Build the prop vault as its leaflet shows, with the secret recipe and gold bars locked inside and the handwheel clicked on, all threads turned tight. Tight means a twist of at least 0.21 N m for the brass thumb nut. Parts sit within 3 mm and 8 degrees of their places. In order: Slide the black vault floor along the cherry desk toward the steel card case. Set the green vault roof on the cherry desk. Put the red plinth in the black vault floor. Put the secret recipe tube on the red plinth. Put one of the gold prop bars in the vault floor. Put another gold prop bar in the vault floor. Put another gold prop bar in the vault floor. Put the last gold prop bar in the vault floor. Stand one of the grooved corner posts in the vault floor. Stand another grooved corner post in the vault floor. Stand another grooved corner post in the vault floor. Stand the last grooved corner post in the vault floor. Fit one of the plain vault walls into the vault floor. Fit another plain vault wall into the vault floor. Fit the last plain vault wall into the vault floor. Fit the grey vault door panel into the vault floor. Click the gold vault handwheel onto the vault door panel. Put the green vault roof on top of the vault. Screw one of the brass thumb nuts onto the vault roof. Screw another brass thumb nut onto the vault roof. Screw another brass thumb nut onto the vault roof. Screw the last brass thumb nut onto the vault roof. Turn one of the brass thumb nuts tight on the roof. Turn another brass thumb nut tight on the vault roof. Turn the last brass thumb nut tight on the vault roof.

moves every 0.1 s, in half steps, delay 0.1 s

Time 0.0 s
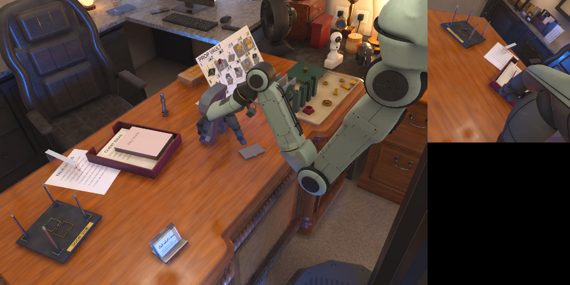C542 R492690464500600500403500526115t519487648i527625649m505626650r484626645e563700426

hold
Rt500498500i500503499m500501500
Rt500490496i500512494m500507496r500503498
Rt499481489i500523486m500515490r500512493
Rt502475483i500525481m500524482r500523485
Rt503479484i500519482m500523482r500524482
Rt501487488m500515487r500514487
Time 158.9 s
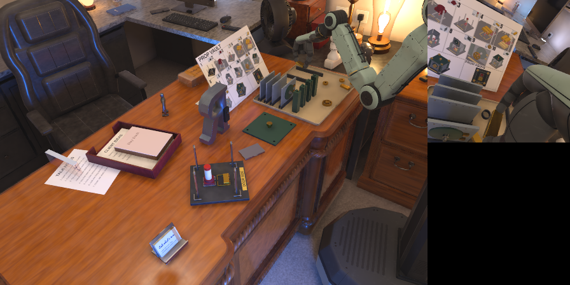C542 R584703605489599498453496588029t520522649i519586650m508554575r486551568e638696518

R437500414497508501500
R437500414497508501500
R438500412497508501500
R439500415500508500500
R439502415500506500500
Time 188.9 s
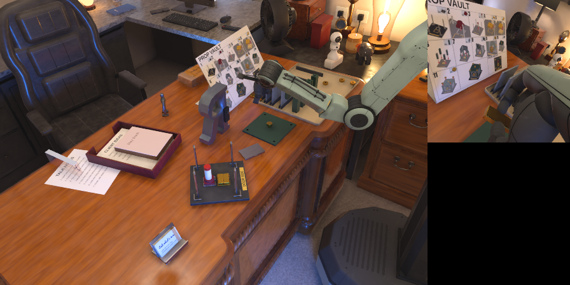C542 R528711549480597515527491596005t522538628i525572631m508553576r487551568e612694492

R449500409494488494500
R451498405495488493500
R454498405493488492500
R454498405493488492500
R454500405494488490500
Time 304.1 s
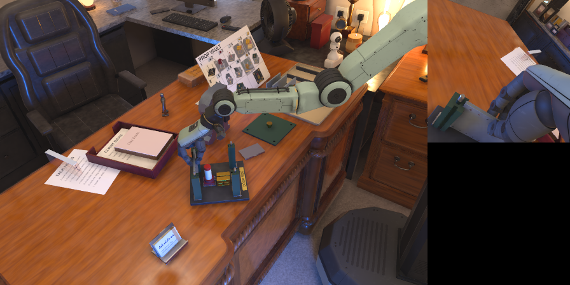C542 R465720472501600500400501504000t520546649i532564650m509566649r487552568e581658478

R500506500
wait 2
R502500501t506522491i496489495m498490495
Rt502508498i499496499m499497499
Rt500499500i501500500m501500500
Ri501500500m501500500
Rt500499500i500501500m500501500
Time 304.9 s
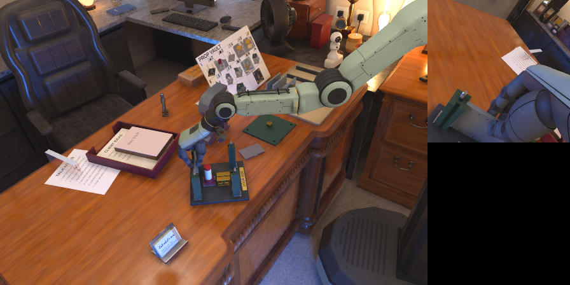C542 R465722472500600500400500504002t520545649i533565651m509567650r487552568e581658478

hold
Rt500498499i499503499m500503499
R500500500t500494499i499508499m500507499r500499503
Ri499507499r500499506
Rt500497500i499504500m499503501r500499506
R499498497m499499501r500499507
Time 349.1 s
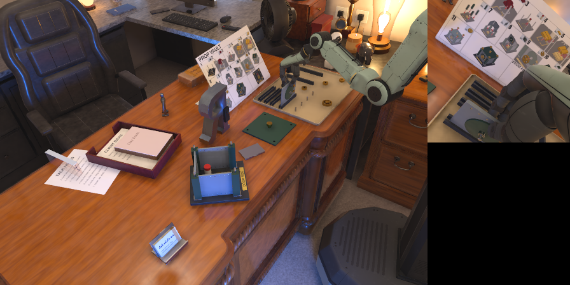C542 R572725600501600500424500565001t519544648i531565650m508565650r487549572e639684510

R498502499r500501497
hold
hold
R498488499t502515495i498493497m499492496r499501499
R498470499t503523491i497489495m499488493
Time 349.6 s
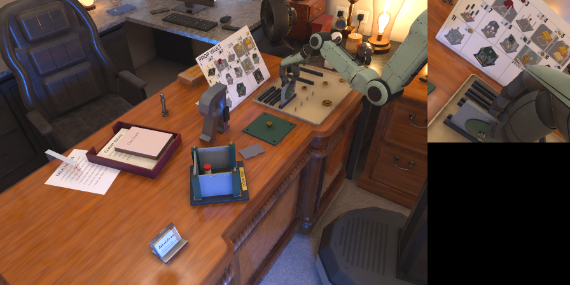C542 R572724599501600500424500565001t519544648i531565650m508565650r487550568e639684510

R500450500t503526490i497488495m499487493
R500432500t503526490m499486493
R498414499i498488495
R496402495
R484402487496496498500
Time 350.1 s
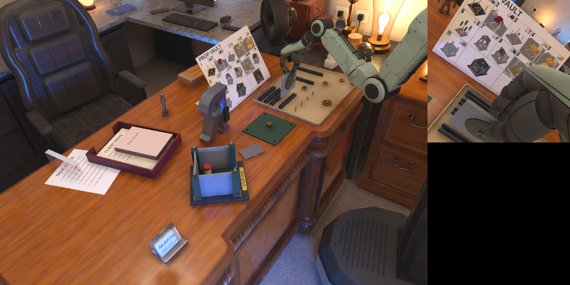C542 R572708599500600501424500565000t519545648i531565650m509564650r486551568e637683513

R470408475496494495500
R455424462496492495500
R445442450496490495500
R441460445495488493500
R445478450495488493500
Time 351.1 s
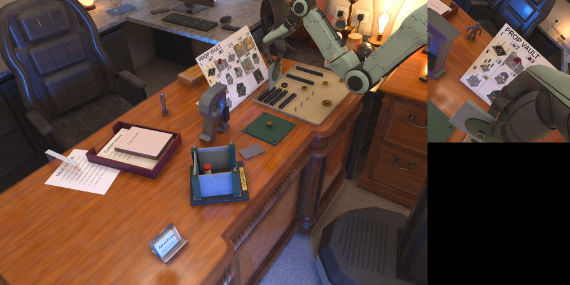C542 R552686581508600496416509554000t520545648i531565650m509564650r486551568e621676519

R432498432497486494500
R429500425495486493500
R429498421495486493500
R432496420495484493500m498485492
R435498417496484491500
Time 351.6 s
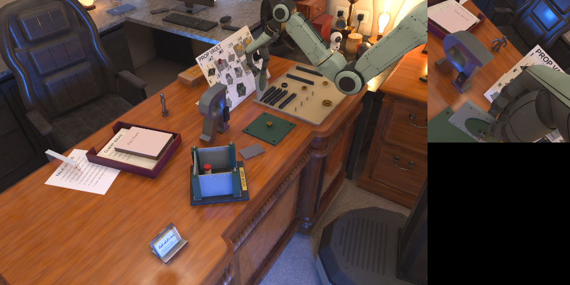C542 R532686561516598493410517541000t520545648i531565650m509564650r486551568e611673515

R436498416498484492500
R438498412497484494500
R441498407497486494500
R444498406496486491500
R448498406498484492500
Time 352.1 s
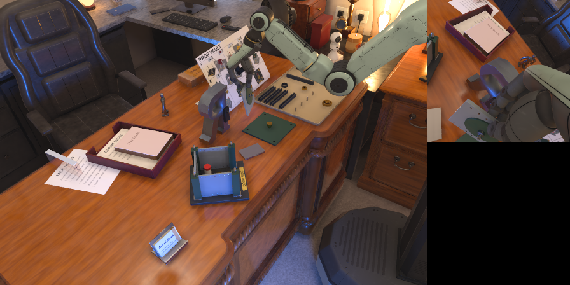C542 R515686537525597493407526527000t520545648i531565650m511564650r486551568e598668508

R453498406498484492500
R459498403498486492500
R462496402498486492500
R464498399498486492500
R466498398498486492500
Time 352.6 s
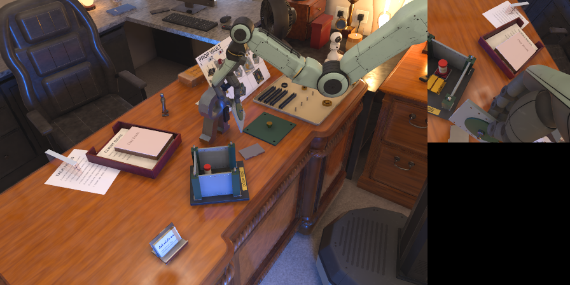C542 R503686510535594496407535513000t520545648i531565650m511564650r486551568e587662498

R468500399499486493500
R468500403499486493500
R469504406498486495500i497489495m496485491
R471510414498488495500
R476520426498490495500
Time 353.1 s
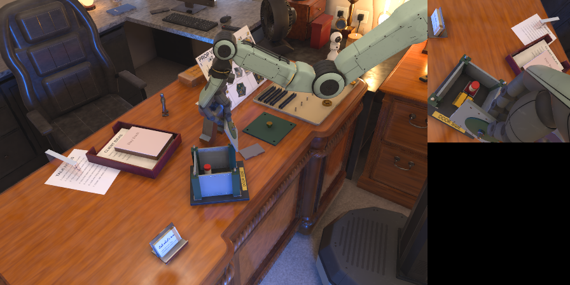C542 R494687484542591500409542500000t520545648i531565649m511564649r486551568e578654486

R481528442500492496500
R488532464
R495526484
R500514496497500501500
R500504500
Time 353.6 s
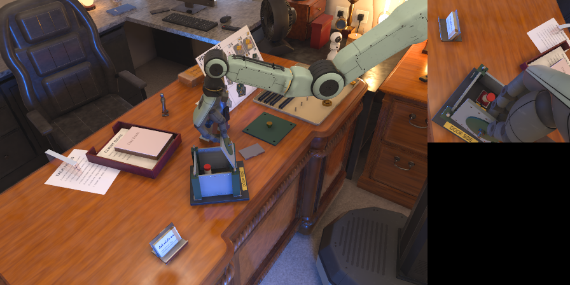C542 R490694473545589503411545496000t520545648i531565649m511563649r486551568e575650479

hold
R501498498
R501498498500498500500
R501502503500494500500
R502506505500492500500
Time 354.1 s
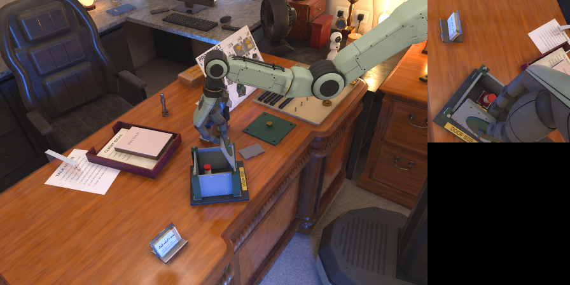C542 R490695472545589502411545495000t520545648i531565649m511563649r486551568e575651479

R501506503
R499504502500498500500t503526489i498490496m495484491
R496502500
R493502501
R491502500
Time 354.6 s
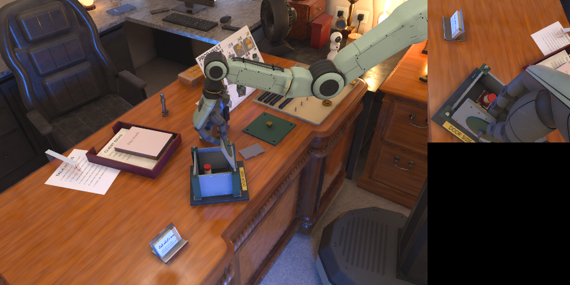C542 R490696473545589504411545491000t521545648i531565649m511563649r486551568e575651480

R491502500
hold
hold
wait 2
R500500500
R500502500497502501500
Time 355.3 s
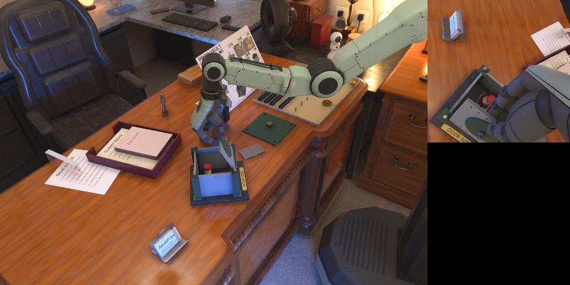C542 R489697473545589504411545491000t521545648i531565649m511563649r486551568e574649480

R507500499498502508500
R515496501498500517500
R522494501498500520500
R525494500499500522500
R525496500499500522500
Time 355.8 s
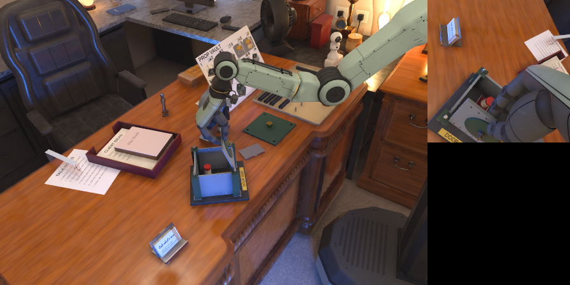C542 R491697473533594502406533491000t521545648i531565649m511564649r486551568e581657480

R527500501499500522500
R527502501498500524500
R527502501498500524500i498491497m495483490
R524502502498500520500
R521502502498500517500
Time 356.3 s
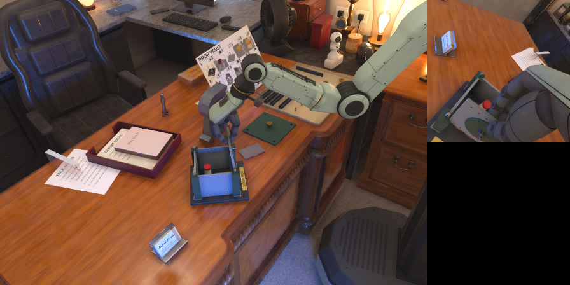C542 R498697473510599502401511491000t521545648i531565650m511564649r486551568e598672480

R512502502
R504500502501500503500
hold
hold
R502510501498500499500
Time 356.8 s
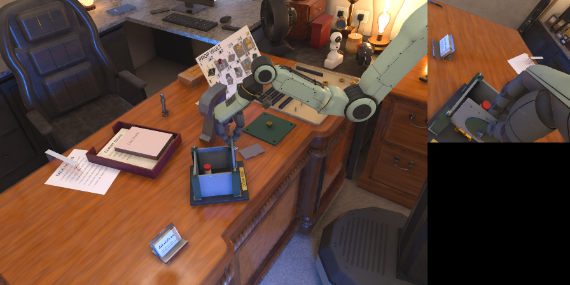C542 R499697473504600502401504491000t521545648i531565650m510564649r486551568e604676481

R501524503496498498500
R501536503
R499542502
R500548500
R503550499
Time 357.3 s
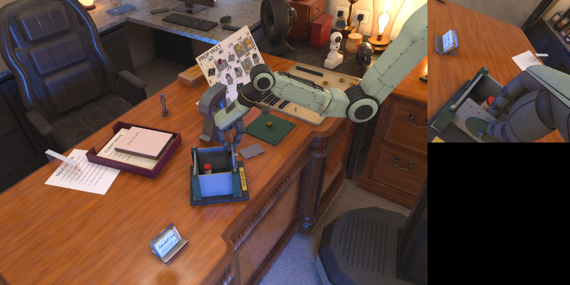C542 R499705474505600500401505489000t521545648i531565650m510564649r486551568e606677481

R503550499t502525490
R500550500
R500540500
R502528501
R500518500
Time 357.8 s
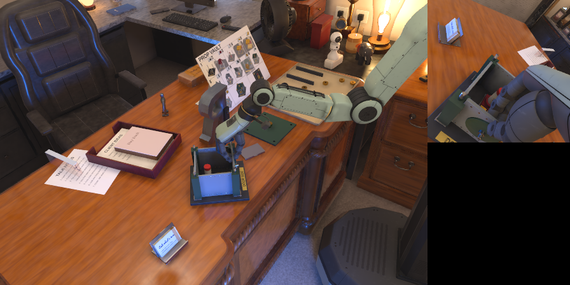C542 R500719473505600500401505489000t521545648i531565650m510563649r486551568e610679481

R500512500
hold
R500500500
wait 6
Rt501513496i499495499m498491496
Rt501500500i500499500m500499500
Rt500499500i500501500m500501500
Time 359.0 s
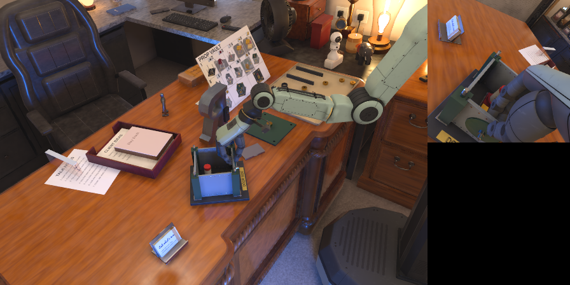C542 R499722473505600500401505489001t520544648i532565650m510564650r486551568e611679481

hold
Rt500500499i500502499m500501499
Rm500501499
R502500501t500496500i500506500m500505500r500500501
Rt499495500m499508500r500498505
Rt499496500i499504500r500499506
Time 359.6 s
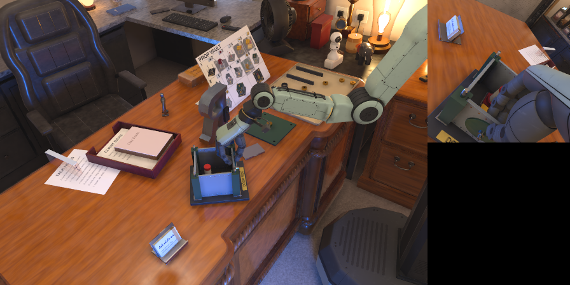C542 R500722474505600500401505490009t521540648i532570650m510568649r486551568e611679481

Rt499499500m499503500r501499506
R500494500t499502500r501499506
R500482500m499500500r501499506
R500472500r500499504
R500470500
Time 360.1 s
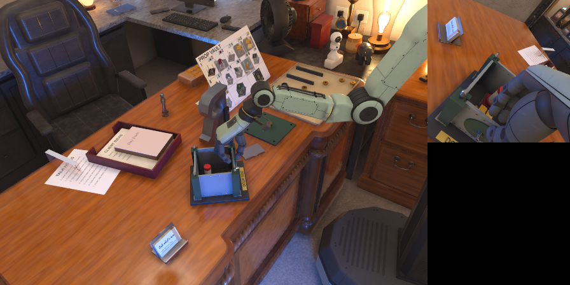C542 R500719474505600500401505490014t519539648i531572650m509573649r487549578e610679481

R500478500
R500490500500500500500
hold
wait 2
Rt500494502i500508503m499496498
Rt500479503i498525504m498484483
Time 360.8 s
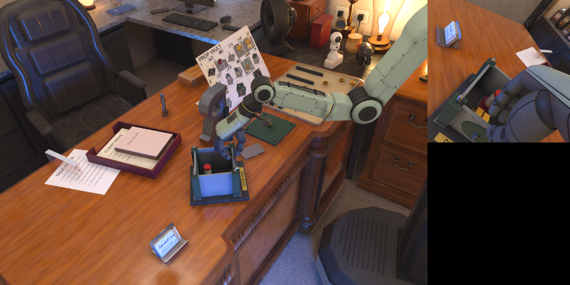C542 R500715474505600500401505490014t519540648i531572650m508573649r487548579e610679481

Rt500464502i495539502m499479462
Rt501459499i492541497m501487451
Rt500467496i493529495m501497461
Rt500481496i493514496m501501479
Ri496505498m500500492
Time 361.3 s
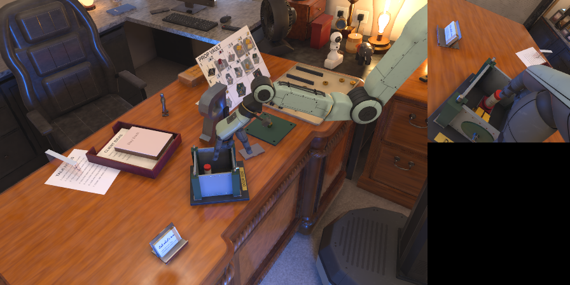C542 R500715474505600500401505490077t520492649i523623650m508553595r487548579e610679481

Rm500499497
hold
hold
R504486505500502500500i500499500
R511470513500506500500t500501501i500498501
R528462529500514500500
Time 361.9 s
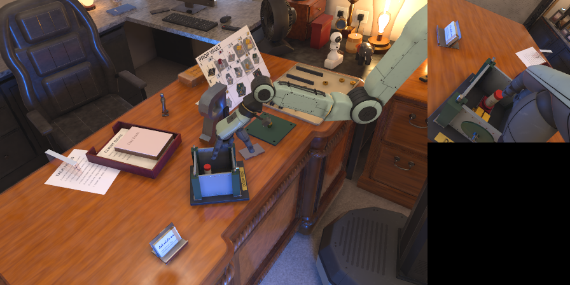C542 R500714474505600500401505490082t519487647i520625648m508552590r487548579e610679481

R546460545500522500500t500504501i500497501
R563466561500528500500
R570476572500532500500t500502501i500496501
R576484575500534500500t501502501i500498501
R576488575501536498500t500504502i500493502m500500499
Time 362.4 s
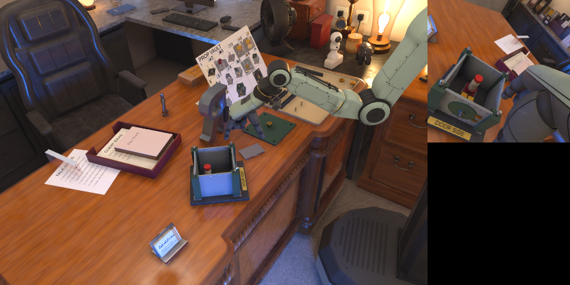C542 R513705487503600499401503512076t519491648i520621650m508552590r487548579e620683484

R576492575501536498500t500499500i500498500m501500500
R576496575501536498500t500501500i500497500m501500500
R576498578501536498500t500502499i500501499m500500501
R577498580503536499500i500503498
R576500578503536499500t500503500i500505498
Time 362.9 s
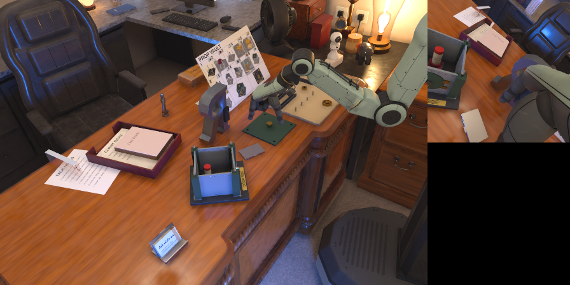C542 R534702507502600497410503544069t520494649i520612652m508552590r487548579e635687485

R576502575502536496500t500505500i500503498
R577502576502536496500t500505500i500508498
R576502578503536499500t500504500i500510498
R576502578503536499500t500504500
R577500576501538498500t500505500
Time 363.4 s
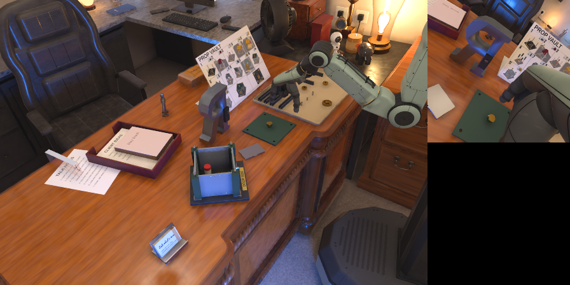C542 R553702526501600497428502569063t520500649i520613652m508552590r487548579e648689484

R577500576501538498500
R575502577504536497500t500504500
R576502578504536497500t500504500
R577504576503536499500t500504500
R575506577503536499500t500504500
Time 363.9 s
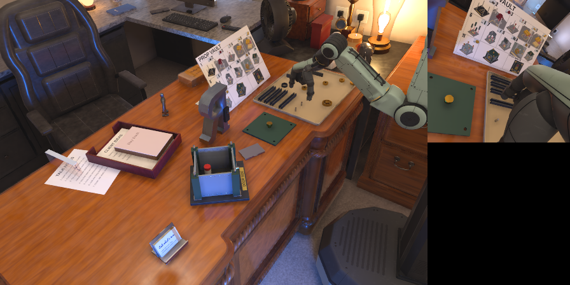C542 R576702548500600498458502591061t520506649i520621650m508552590r487548579e654689482

R575510577502536496500t500503499
R575516577502536496500t500503498
R575520577503536499500t500504495
R574528574504536497500t500505493
R573536571504536497500
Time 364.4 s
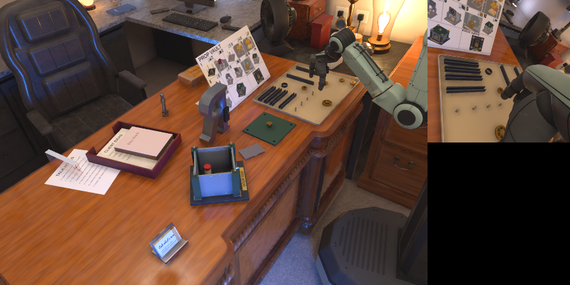C542 R597705568499600498490502600055t520512647i520621650m508552590r487548579e654689482

R568548568503532499500
R562560563503530499500t500502496
R552576551502526496500t500504494i499497501
R542586541502520496500t500507497i500488502m500500497r500500498
R529586527504512497500t501502495i500498500m500500499r500500501
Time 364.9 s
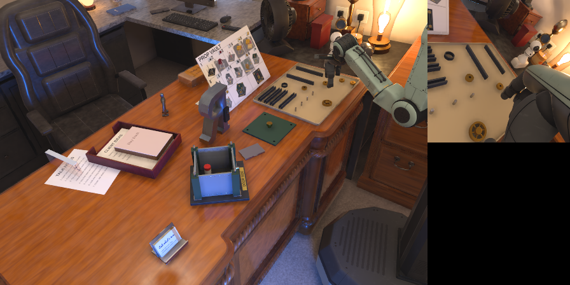C542 R614720585499600499519502598049t520518638i520621650m508552590r487548579e653689484

R517576516503508499500i500498499r500500501
R506558506i500499499m500500501
R502540501t500499499i500493500m500500501
R500530500i500491500
R500526500i500490499
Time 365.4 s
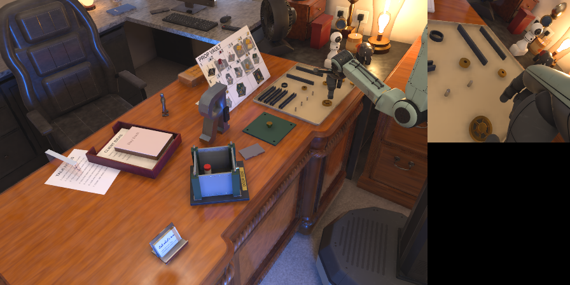C542 R619737589500600499526501597043t521520633i520613650m508552589r487548580e654689483

R500516500i500490494
Ri500490489
Ri500495492
Ri501496492
R500502500t500503499i500497500r500500499
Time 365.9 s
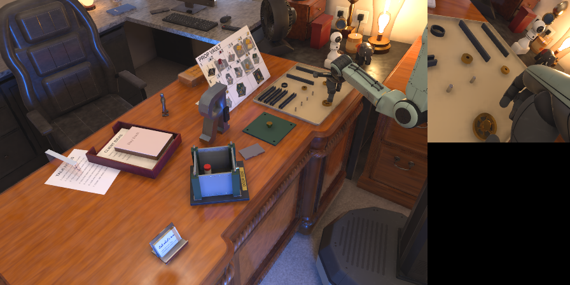C542 R619741589500600500526500597034t521520633i520595641m508552590r487548580e654689483

R497514501t499500500i500499498r499500500
R497528501t500500501i500499500r499500500
R499536502502498501500t500503501i501495498m500500498r500500498
R500540500t500508499i501491498m500500496r501500496
R501534498t500498500i500501498m500500501r501500501
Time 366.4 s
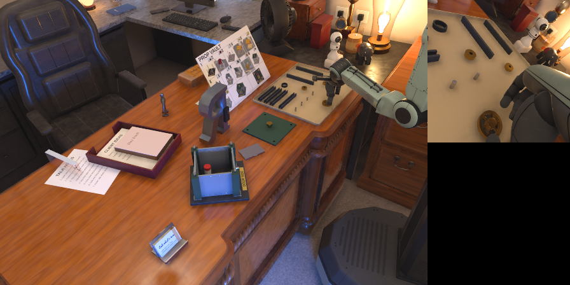C542 R618746590500600500525500597031t521521633i520592638m508552589r486548579e654689482

R500524500t500499500i500502500m500500501r500500501
R500512500t500500499i500501500m500500498r500501499
Rt500497500i499506500m500500501r500500501
R498508499498500499500t501500496i500503495
R498508499t501502496i500501495
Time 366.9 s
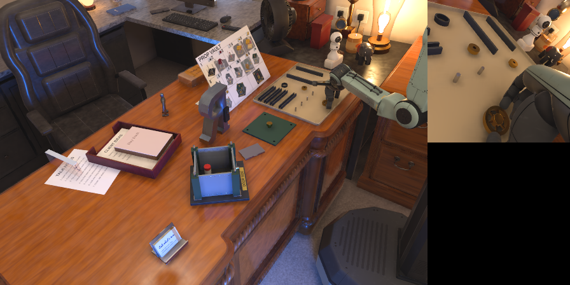C542 R618751590499600501525499597027t521524632i521587635m508552587r487549577e654689482

Ri500498497
Rt501503499i501496500
Rt501503500i501495500
Rt500505500i500500501
Rt500501499i500499499m500500499
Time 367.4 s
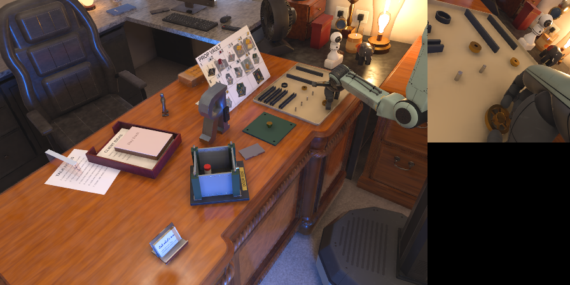C542 R618752589500600500525500597024t522526629i523586631m508552590r487548580e654689482

Rt500503499i500497499m500500497r500500497
Rt500503499i500495498m500499496r500500496
Ri501495499m500500496
Rt501504499m500500496r500500496
Rm500500496
Rt500505499m500500496r500500497
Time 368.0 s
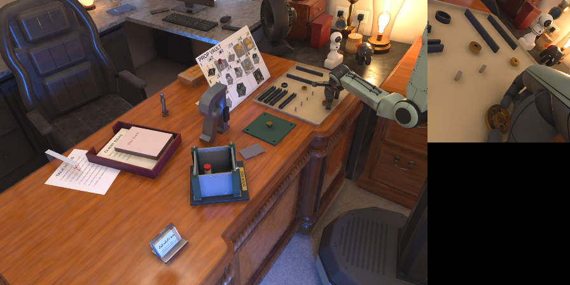C542 R618752590500600500525500597023t522527629i523586630m508552585r487548575e654689482

R500492500t500509498i501491497m500500496r500501497
R500478500t501515496i502486495r500501497
R500470500t502518494i503483493m500501497r500501497
R500472500t502519493i503483493m500501497
R502464501r500501498
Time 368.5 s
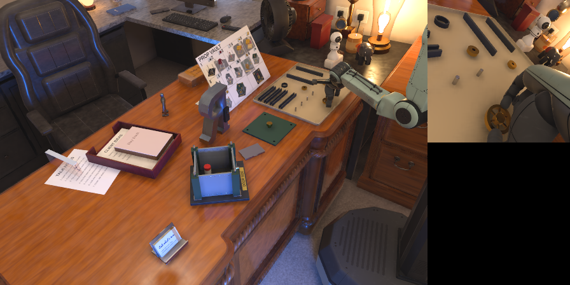C542 R618748590500600501525500597022t522527629i523585630m508552579r487549570e654689482

R505444503500502500500m500501498
R512426502500506500500r500501498
R522412505498510499500
R538408509498514499500
R555414516498522499500
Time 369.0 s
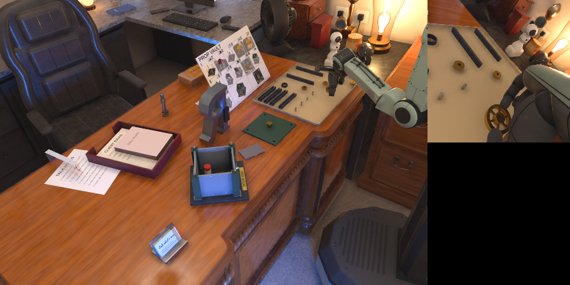C542 R621731590500600501529499596023t522528629i523585630m508554576r487551568e654689483

R572430518498528499500
R583446522498532499500
R588464522499534497500
R583478522499534497500
R570488517499528497500
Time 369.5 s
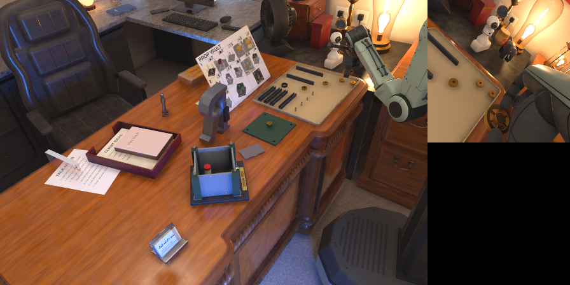C542 R641714595499600500553500585023t522528629i523585630m508554576r487551567e652689490

R550496513501520498500
R527500508501512498500
R512500502
hold
hold
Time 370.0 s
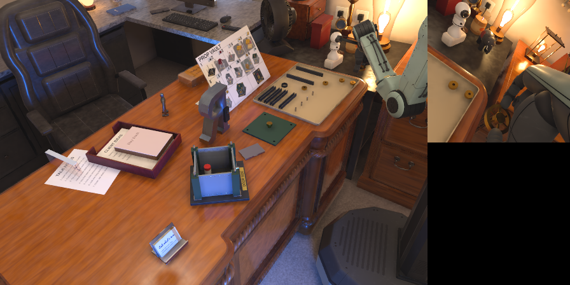C542 R652712598500600500566500576023t522528629i523585630m508554576r487551567e652688494

hold
hold
hold
hold
R498500499
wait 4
B500500505
